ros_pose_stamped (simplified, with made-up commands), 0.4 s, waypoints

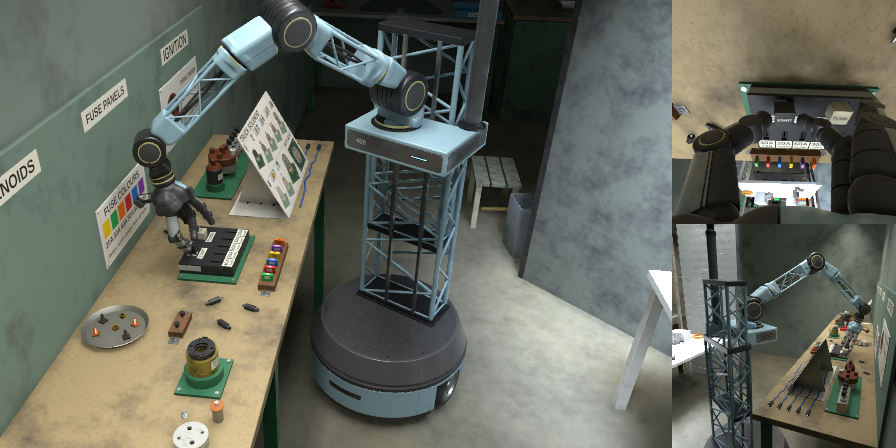R 745 -235 79, -13 24 -96, -88 -47 0, 33, tips 0 -29 175, 30 105 172, 0 28 178, -30 101 173. Camera 1707 896 1003, -71 -48 -52, -57 82 2
pose: {position: {x: 0.7448, y: -0.2349, z: 0.0793}, orientation: {x: -0.848, y: 0.511, z: 0.118, w: 0.072}}
gripper: {position: 0.0332}
thumb: {thumb_x: 0.0000, thumb_y: -0.0288, thumb_z: 0.1751}
index: {index_x: 0.0303, index_y: 0.1046, index_z: 0.1725}
middle: {middle_x: 0.0000, middle_y: 0.0277, middle_z: 0.1775}
ring: {ring_x: -0.0303, ring_y: 0.1006, ring_z: 0.1731}

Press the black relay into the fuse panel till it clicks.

pose: {position: {x: 0.7201, y: -0.2472, z: 0.0972}, orientation: {x: -0.849, y: 0.511, z: 0.118, w: 0.072}}
gripper: {position: 0.0419}
thumb: {thumb_x: 0.0000, thumb_y: -0.0338, thumb_z: 0.1761}
index: {index_x: 0.0303, index_y: 0.1196, index_z: 0.1616}
middle: {middle_x: 0.0000, middle_y: 0.0314, middle_z: 0.1776}
ring: {ring_x: -0.0303, ring_y: 0.1233, ring_z: 0.1579}
